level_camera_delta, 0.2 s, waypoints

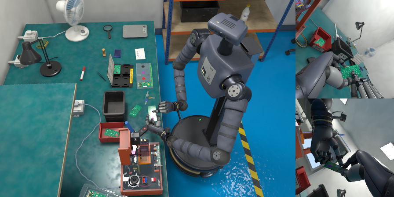R 36 1381 910, -99 8 -9, -2 -85 -53, 0, tips 15 41 123, 16 53 125, 6 46 63, -10 43 56, -22 42 51. L 24 1390 881, -6 5 100, 99 -12 7, 23, tips 15 -20 124, 15 -73 126, 6 -44 74, -10 -40 66, -21 -39 59. Base. Camera 1542, 0 81 59, 100 0 0

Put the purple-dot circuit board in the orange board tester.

R500500500500500500501t501509497i502489496m500499500r500500500l500500500 L500500500500500500479t500491500i500509500m500500500r500500499l500500500 B500500500
